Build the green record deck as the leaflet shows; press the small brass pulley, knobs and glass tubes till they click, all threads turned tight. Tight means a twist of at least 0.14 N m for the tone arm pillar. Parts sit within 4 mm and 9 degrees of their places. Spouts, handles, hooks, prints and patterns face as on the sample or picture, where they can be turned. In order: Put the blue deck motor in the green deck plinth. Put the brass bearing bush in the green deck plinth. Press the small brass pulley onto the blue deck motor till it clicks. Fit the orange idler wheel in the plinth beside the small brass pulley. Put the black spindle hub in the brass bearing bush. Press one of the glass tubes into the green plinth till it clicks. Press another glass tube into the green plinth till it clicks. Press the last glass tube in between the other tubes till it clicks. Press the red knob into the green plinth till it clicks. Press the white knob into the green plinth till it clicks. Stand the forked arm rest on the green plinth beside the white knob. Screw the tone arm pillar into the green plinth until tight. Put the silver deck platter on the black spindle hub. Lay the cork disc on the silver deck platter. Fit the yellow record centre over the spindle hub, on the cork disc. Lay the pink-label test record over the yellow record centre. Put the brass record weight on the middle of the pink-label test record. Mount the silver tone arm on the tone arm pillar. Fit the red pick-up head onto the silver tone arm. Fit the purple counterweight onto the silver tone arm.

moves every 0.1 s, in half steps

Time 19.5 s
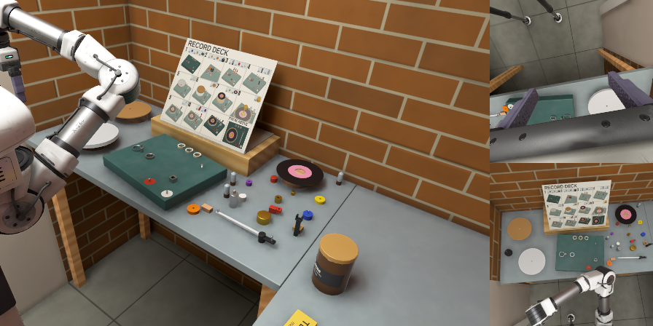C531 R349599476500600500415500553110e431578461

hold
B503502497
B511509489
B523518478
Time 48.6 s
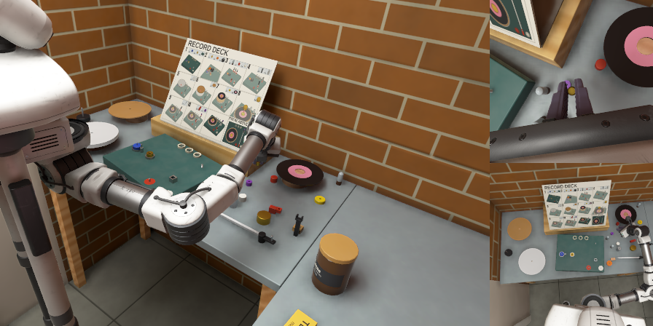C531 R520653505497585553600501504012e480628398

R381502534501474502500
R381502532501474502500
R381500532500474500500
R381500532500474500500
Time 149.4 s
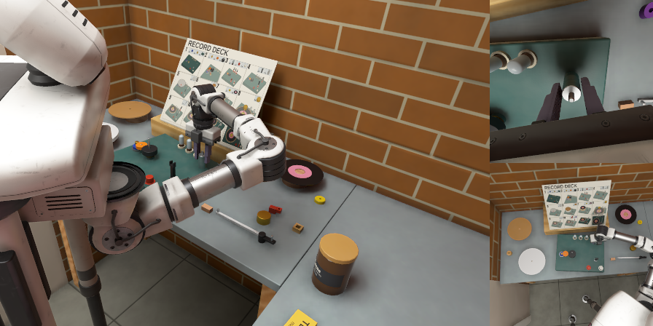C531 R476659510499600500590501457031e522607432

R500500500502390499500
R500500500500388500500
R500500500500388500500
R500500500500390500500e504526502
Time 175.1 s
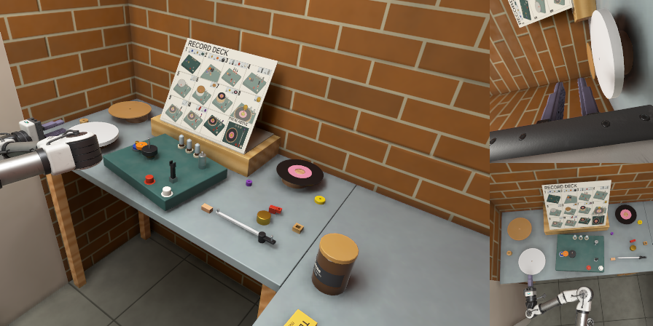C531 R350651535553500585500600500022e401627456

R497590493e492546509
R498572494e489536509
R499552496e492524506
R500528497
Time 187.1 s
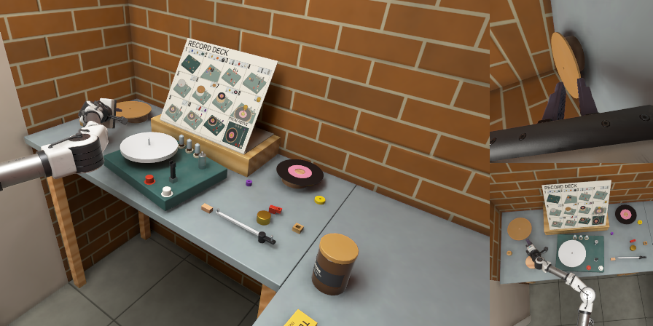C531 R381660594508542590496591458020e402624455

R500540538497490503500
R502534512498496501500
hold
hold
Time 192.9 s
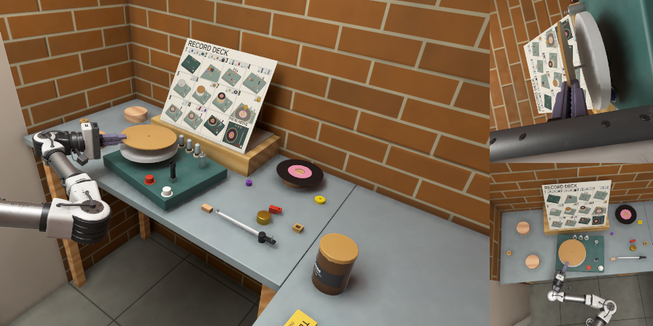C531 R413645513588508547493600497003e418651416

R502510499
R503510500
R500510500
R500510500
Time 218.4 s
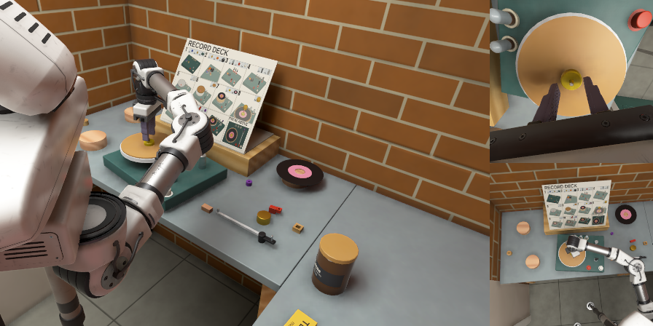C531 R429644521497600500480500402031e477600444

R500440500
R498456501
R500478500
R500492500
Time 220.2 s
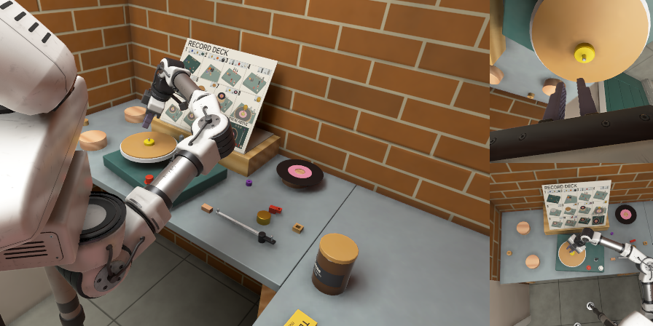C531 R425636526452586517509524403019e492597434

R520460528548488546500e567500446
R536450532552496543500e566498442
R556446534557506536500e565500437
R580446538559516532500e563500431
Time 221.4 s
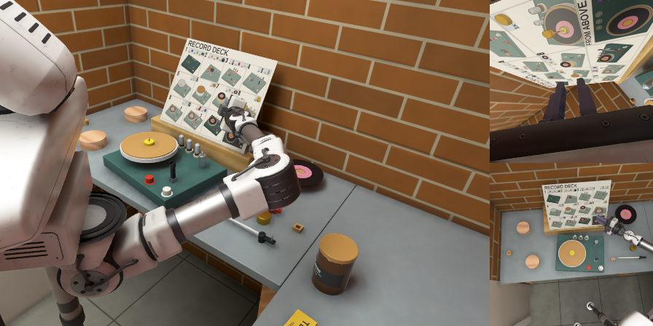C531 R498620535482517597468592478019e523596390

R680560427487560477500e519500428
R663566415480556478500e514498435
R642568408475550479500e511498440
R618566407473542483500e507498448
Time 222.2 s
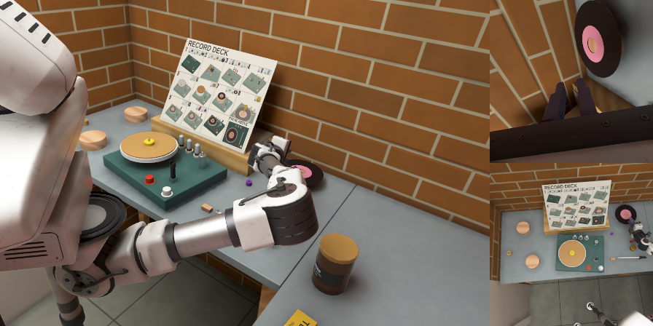C531 R547644502544541580476591466019e527596368

R520518474490508498500
hold
R502502499
hold
hold
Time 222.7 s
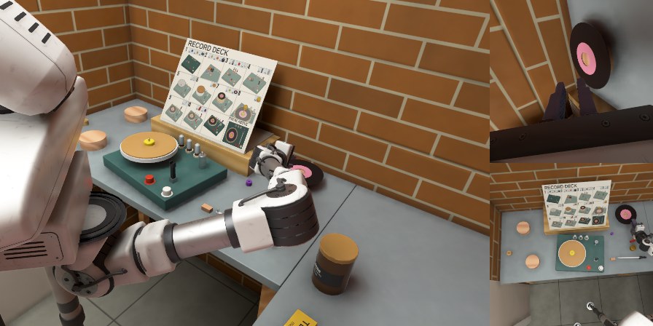C531 R550646499547544576476590463019e527595367

R500524500e516548495
R500552500e525580496
R502586499e526596500
R503596503e518584509
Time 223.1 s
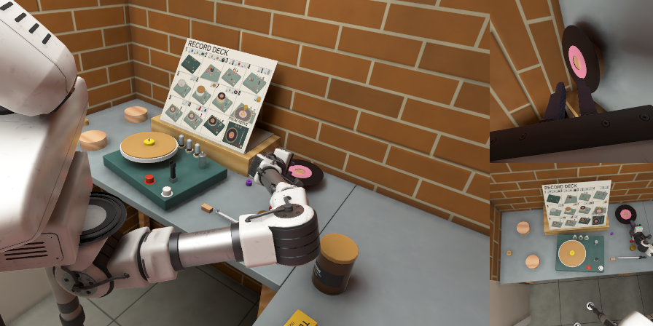C531 R550655499547544576476590463019e530607366

R509584514e512572518
R516558526e505550529
R518532532502502499500e501526533
R516520526e499514527
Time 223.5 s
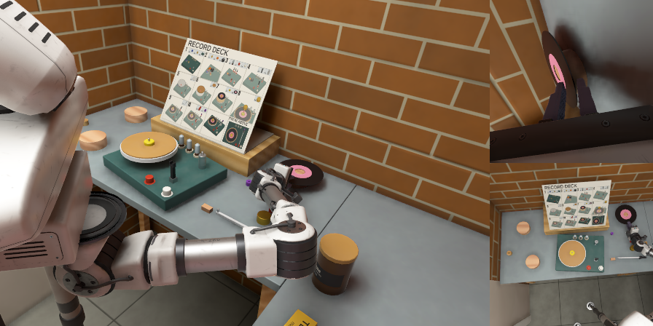C531 R553669503548544576476590464019e532618371

R510506515e500510516
hold
hold
R500500500500500500489
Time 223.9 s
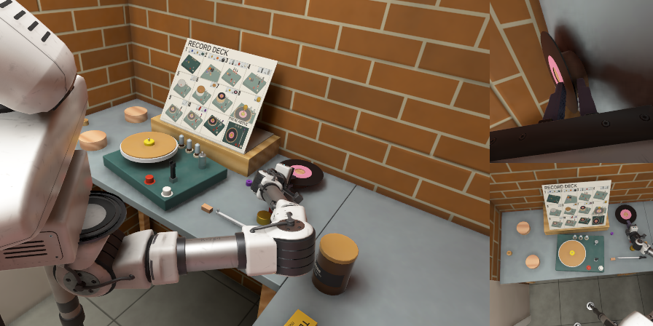C531 R554670505548543576476590464019e532620373

hold
R500500500
hold
hold
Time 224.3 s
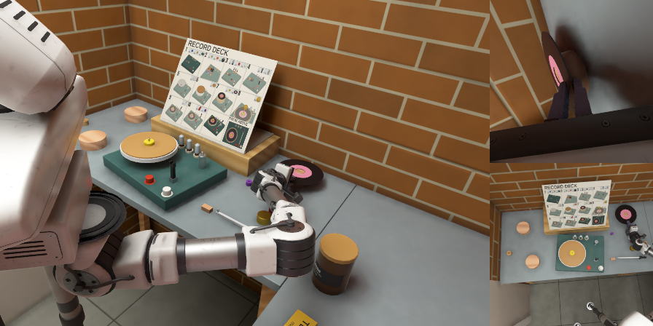C531 R554669505548543576476590465010e532620373

hold
R500502500498500501497
hold
hold
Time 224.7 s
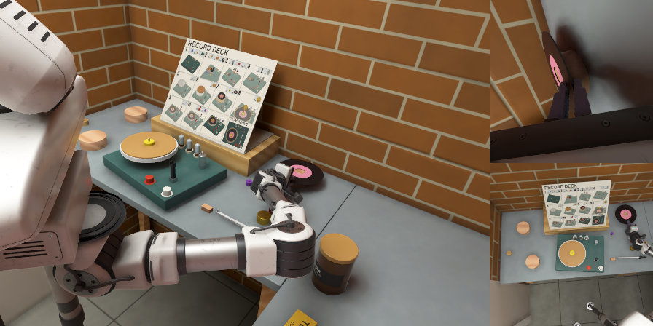C531 R554669505549542577476591465009e532620373

R500496500500498500497
R500486500505498496495
R498474501511500494500
R498466501517500492500
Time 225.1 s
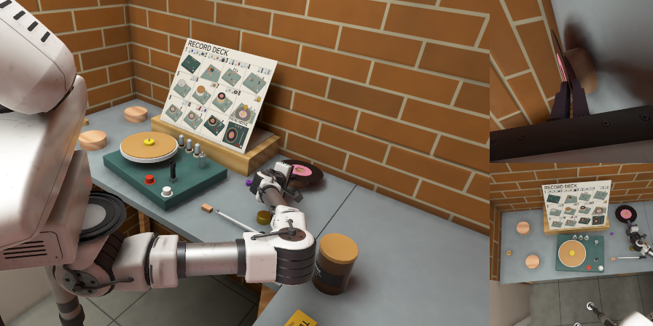C531 R554665505550535579480594471005e532623371

R500452500520500489500
R500446500518500488500
R500438500514500491500
R497430500
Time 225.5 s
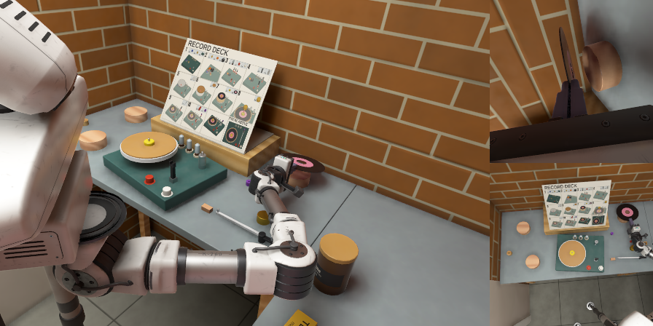C531 R554653505552522583487598483002e532628367

R483412495502498499500e498428491
R466402489e494410489
R434416479502498499500e492426483
R411444472502498499500
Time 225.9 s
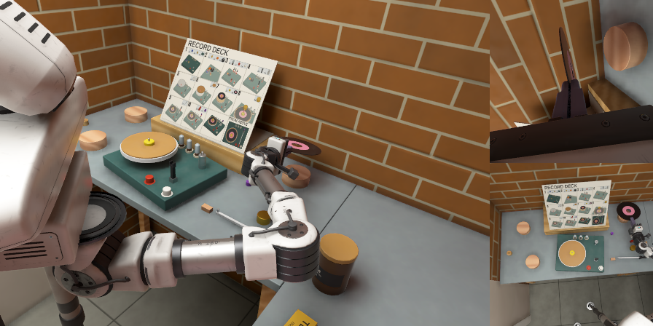C531 R544636502551521583488598483002e532614365

R394472467502496499500
R388488467502496499500
R384498465504496499500e501504502
R384498465504496499500e499498514
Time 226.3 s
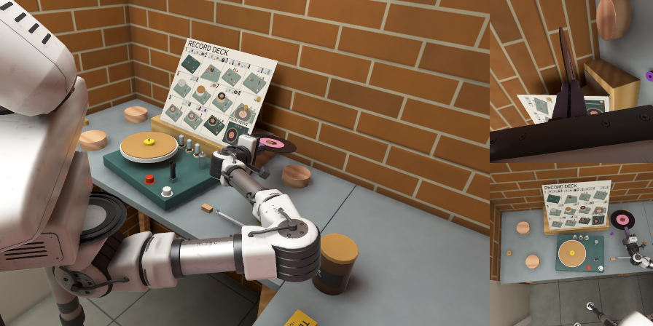C531 R522634495549520585489598484002e531611363

R384500465503496497500e501502520
R386500467503496497500e498504535
R384502468e499502547
R382500469503496500500e495496558
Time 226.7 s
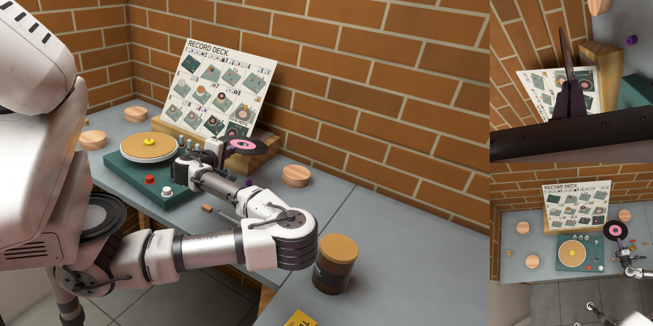C531 R498634488547518586490598485002e531611369

R380500476504496499500e490498580
R379500484503496497500e484500601
R379500497503496497500e473502622
R380500507503496497500e460500632
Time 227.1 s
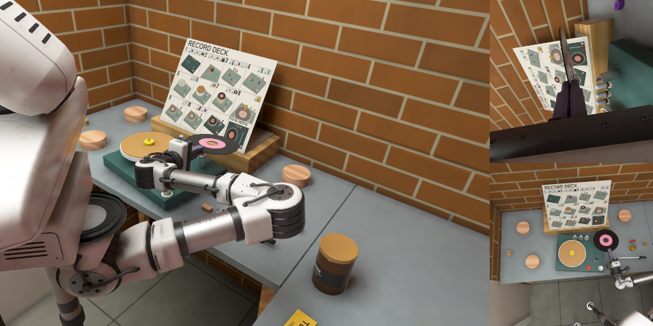C531 R474634486545515588492599487002e528611388

R380500517504494499500e443502636
R382500526504494499500e435506632
R386498538504494499500e420506627
R388498546503494497500e414506616
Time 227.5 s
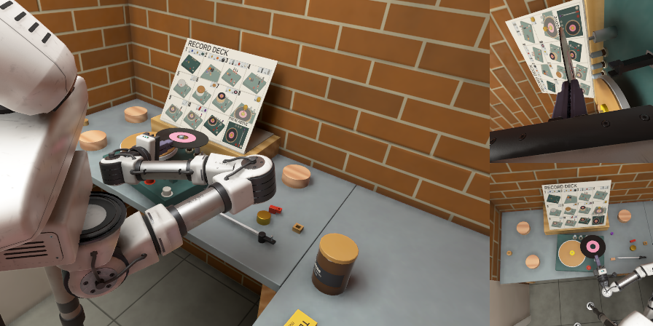C531 R450634492542512590494599489002e515611416

R391498552505494496500e411504603
R392500554505494496500e408508593
R396512553504494499500e408510580
R405524548504494499500e415518566
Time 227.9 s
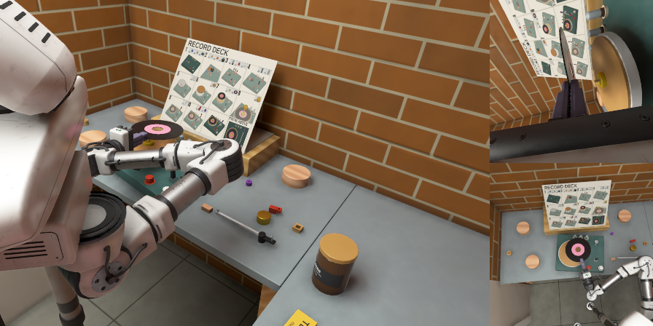C531 R429635503539509592495600492002e497613435

R437540533
R467548516
R491536505
R498516501
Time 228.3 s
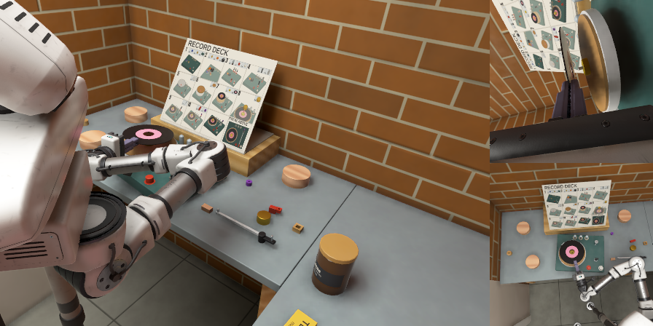C531 R422643506538508592496600493002e488618442

hold
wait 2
R502504499
R500508497
R500512497
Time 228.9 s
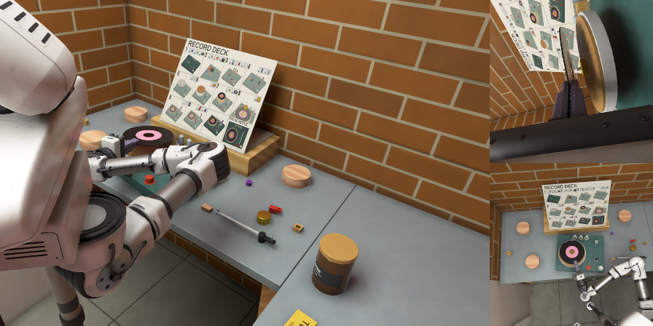C531 R423644506538508592496600493002e489619442

R500510497
R502510499
R500510500
R500512500
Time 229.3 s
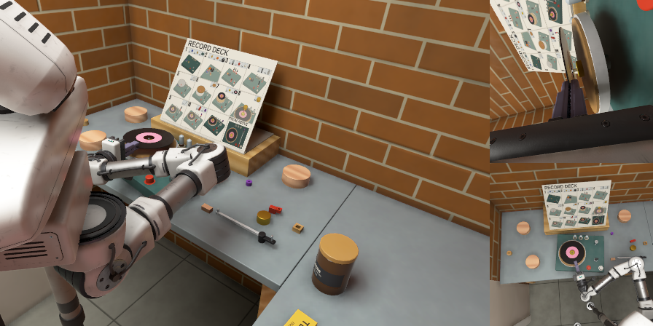C531 R423646506538508592496600493002e488620442

R500512500
R500512500
R500510500
R500510500
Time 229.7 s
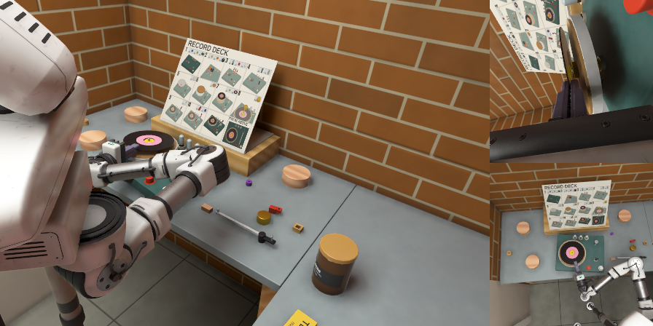C531 R423648506538508592496600493002e488622442

R500506500
hold
hold
R500500500500500500506
hold
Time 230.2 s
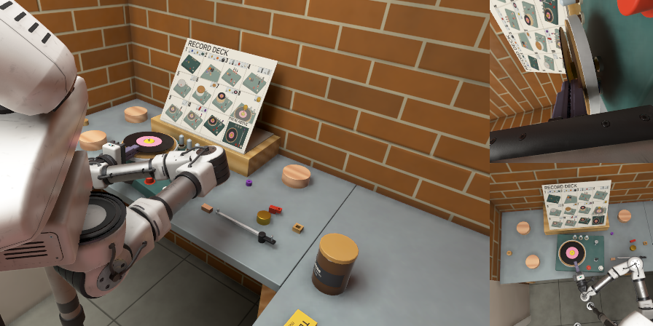C531 R423649506538508592496600493002e488622443

hold
hold
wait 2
R496500488e494496502
R491500479e491494505
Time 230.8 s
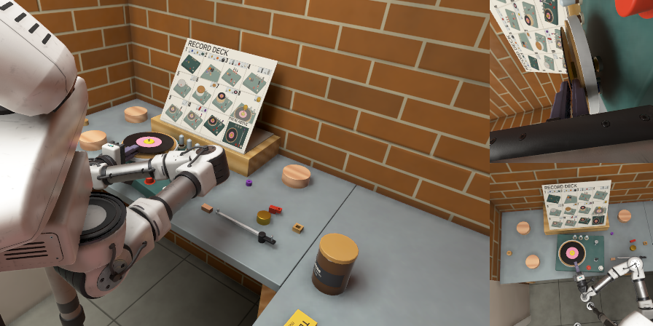C531 R422649504538508592496600493005e488622443

R487500472
R487500472e488492507
R487502472e476456509
R490496475500500500540e459416507
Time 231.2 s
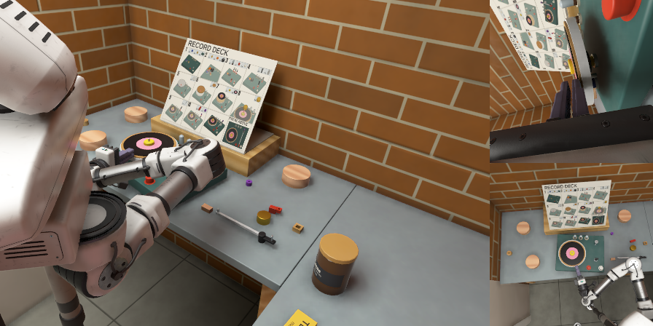C531 R420650499537508592496600493005e485618444

R496478485500500500540e473420499
R498456494500500500540e495446491
R502434499500502500540e511460486
R501418502500502500539e511456481
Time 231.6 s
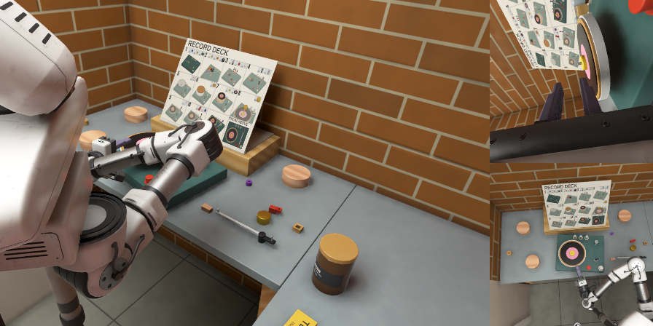C531 R419640497538508592496600493034e482605443

R500422500500500500500
R500442500
R500470500
hold
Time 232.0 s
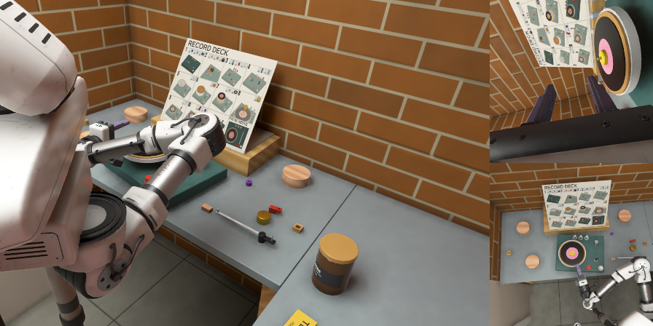C531 R419629497537509592496600492051e484599440

hold
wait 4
R498500504
R496498508501496504500
R494496515503492507500
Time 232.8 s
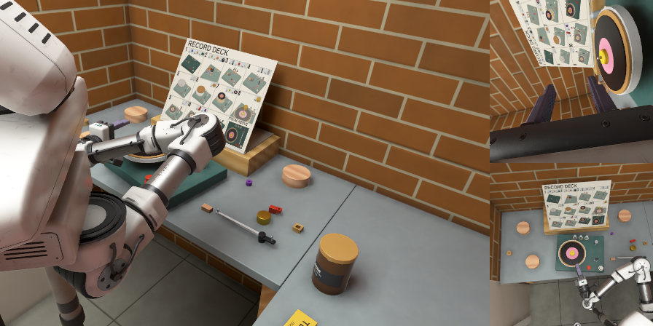C531 R419629498537508593495600493051e484599440

R492494519505490509500e512498493
R487492526506488511500e512498493
R484490531507484515500e515500490
R482488535508482517500e520504489
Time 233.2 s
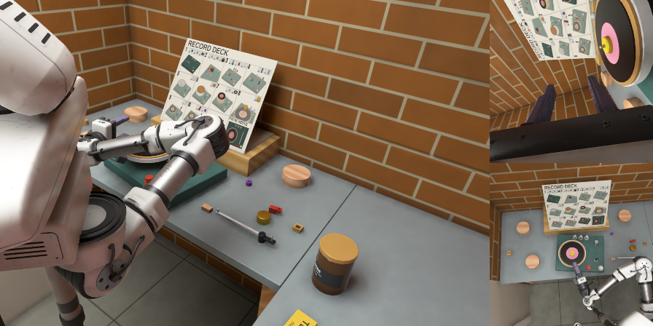C531 R416628503528507596488599496051e487599438

R483484537509480518500e523504487
R480478539512476518500e527506486
R479474540512472518500e532506482
R476470540512470518500e533508481
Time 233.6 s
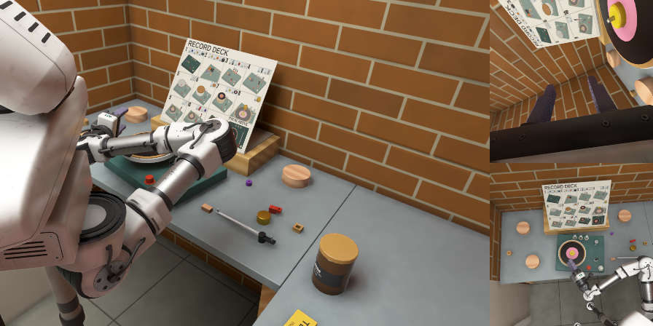C531 R413624511512502599475597501051e492600435

R476468537512468518500e534508478
R479464535514464517500e535506474
R481464531514462514500e539508471
R482464525512460511500e542510469
